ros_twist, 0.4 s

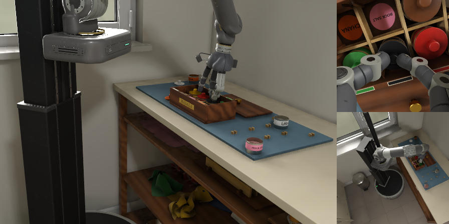R 450 292 83, -12 -6 -99, -46 89 0, 9, tips 0 -17 175, 30 94 176, 0 16 177, -30 94 177. Base. Camera 737 -1137 516, -30 90 -33, 94 33 4

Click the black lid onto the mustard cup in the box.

twist: {linear: {x: 0.000, y: 0.001, z: 0.006}, angular: {x: 0.00, y: 0.00, z: 0.00}}
gripper: {position: 0.016}
thumb: {thumb_x: 0.000, thumb_y: -0.041, thumb_z: 0.013}
index: {index_x: 0.000, index_y: 0.000, index_z: 0.000}
middle: {middle_x: 0.000, middle_y: 0.054, middle_z: 0.021}
ring: {ring_x: 0.000, ring_y: 0.000, ring_z: 0.000}
cmd_vel: {linear: {x: 0.000, y: 0.000}, angular: {z: 0.000}}
